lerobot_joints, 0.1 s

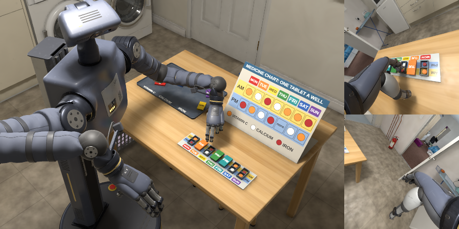R joints 35 122 -20 131 104 -54 31, 383 -379 390, 0 0 -100, 100 0 0, 96, tips 15 -12 123, 21 106 124, 4 106 125, -13 107 122, -28 104 102. L joints 10 41 -10 104 75 -85 -60, 435 261 62, 0 0 -100, -19 98 0, 69, tips 15 -5 124, 24 -89 125, 7 -88 125, -10 -40 66, -21 -39 60. Torso joints 683. Base. Camera 661 -912 1236, -24 70 -67, 95 33 0
{"right_j1.pos": 34.6, "right_j2.pos": 122.1, "right_j3.pos": -19.9, "right_j4.pos": 130.7, "right_j5.pos": 103.7, "right_j6.pos": -53.5, "right_j7.pos": 31.1, "right_grip.pos": 100, "right_thumb_x.pos": 14.9, "right_thumb_y.pos": -12.0, "right_thumb_z.pos": 123.1, "right_index_x.pos": 21.1, "right_index_y.pos": 105.6, "right_index_z.pos": 124.2, "right_middle_x.pos": 3.9, "right_middle_y.pos": 106.3, "right_middle_z.pos": 125.3, "right_ring_x.pos": -12.6, "right_ring_y.pos": 106.7, "right_ring_z.pos": 121.6, "right_little_x.pos": -28.2, "right_little_y.pos": 104.4, "right_little_z.pos": 102.2, "left_j1.pos": 10.0, "left_j2.pos": 40.9, "left_j3.pos": -9.7, "left_j4.pos": 103.5, "left_j5.pos": 75.3, "left_j6.pos": -85.2, "left_j7.pos": -60.1, "left_grip.pos": 72, "left_thumb_x.pos": 15.3, "left_thumb_y.pos": -4.7, "left_thumb_z.pos": 124.4, "left_index_x.pos": 23.8, "left_index_y.pos": -88.6, "left_index_z.pos": 125.4, "left_middle_x.pos": 6.6, "left_middle_y.pos": -88.2, "left_middle_z.pos": 125.0, "left_ring_x.pos": -10.3, "left_ring_y.pos": -40.0, "left_ring_z.pos": 66.0, "left_little_x.pos": -21.3, "left_little_y.pos": -38.7, "left_little_z.pos": 59.8, "t1.pos": 683.0, "forward.pos": 0.0, "left.pos": 0.0, "turn_left.pos": 0.0}

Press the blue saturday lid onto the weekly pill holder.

{"right_j1.pos": 34.6, "right_j2.pos": 122.1, "right_j3.pos": -20.0, "right_j4.pos": 130.8, "right_j5.pos": 103.6, "right_j6.pos": -53.5, "right_j7.pos": 31.1, "right_grip.pos": 100, "right_thumb_x.pos": 14.9, "right_thumb_y.pos": -12.0, "right_thumb_z.pos": 123.1, "right_index_x.pos": 21.1, "right_index_y.pos": 105.6, "right_index_z.pos": 124.3, "right_middle_x.pos": 3.9, "right_middle_y.pos": 106.3, "right_middle_z.pos": 125.3, "right_ring_x.pos": -12.6, "right_ring_y.pos": 106.7, "right_ring_z.pos": 121.6, "right_little_x.pos": -28.2, "right_little_y.pos": 104.3, "right_little_z.pos": 102.2, "left_j1.pos": -4.6, "left_j2.pos": 43.6, "left_j3.pos": 2.6, "left_j4.pos": 111.0, "left_j5.pos": 72.7, "left_j6.pos": -77.9, "left_j7.pos": -49.9, "left_grip.pos": 72, "left_thumb_x.pos": 15.4, "left_thumb_y.pos": -4.8, "left_thumb_z.pos": 124.4, "left_index_x.pos": 23.7, "left_index_y.pos": -89.6, "left_index_z.pos": 125.3, "left_middle_x.pos": 6.5, "left_middle_y.pos": -88.8, "left_middle_z.pos": 125.0, "left_ring_x.pos": -10.4, "left_ring_y.pos": -40.1, "left_ring_z.pos": 65.4, "left_little_x.pos": -21.0, "left_little_y.pos": -38.7, "left_little_z.pos": 59.8, "t1.pos": 683.0, "forward.pos": 0.0, "left.pos": 0.1, "turn_left.pos": 0.0}
